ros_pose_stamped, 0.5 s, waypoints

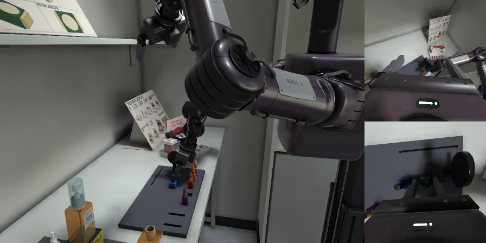R 507 -125 45, 34 0 -94, 1 -100 0, 42. L 510 68 544, 43 -65 -62, -63 -71 31, 110. Base. Camera 265 804 559, 22 -93 -29, -97 -23 0
right_pose: {position: {x: 0.5067, y: -0.1253, z: 0.0455}, orientation: {x: 0.985, y: 0.005, z: 0.172, w: 0.001}}
right_gripper: {position: 0.0421}
left_pose: {position: {x: 0.5099, y: 0.0683, z: 0.5440}, orientation: {x: 0.862, y: -0.260, z: 0.335, w: 0.279}}
left_gripper: {position: 0.1100}
base: {forward: 0.0000, left: 0.0000, turn_left: 0.000}

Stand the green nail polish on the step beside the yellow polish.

right_pose: {position: {x: 0.5067, y: -0.1250, z: 0.0347}, orientation: {x: 0.985, y: -0.003, z: 0.171, w: 0.002}}
left_pose: {position: {x: 0.5099, y: 0.0689, z: 0.5438}, orientation: {x: 0.862, y: -0.260, z: 0.335, w: 0.278}}
base: {forward: -0.0003, left: 0.0004, turn_left: 0.000}
